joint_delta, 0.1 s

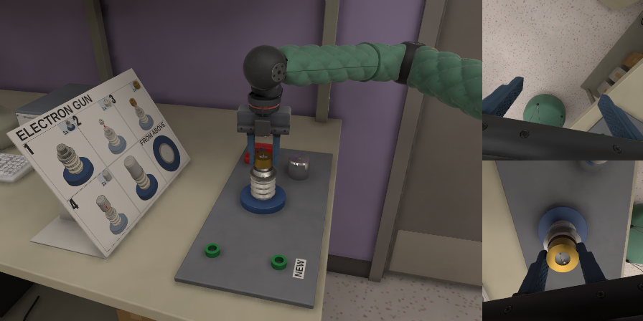R joints -31 85 40 126 91 -99 137, 526 -550 129, 0 0 -100, -97 25 0, 41. L joints 90 13 -62 70 80 -116 55, 903 -25 314, 0 0 -100, 0 -100 0, 110. Torso joints 500. Camera 647 201 557, -8 -87 -49, -99 10 -2

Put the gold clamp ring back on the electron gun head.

R499499499501499501500515
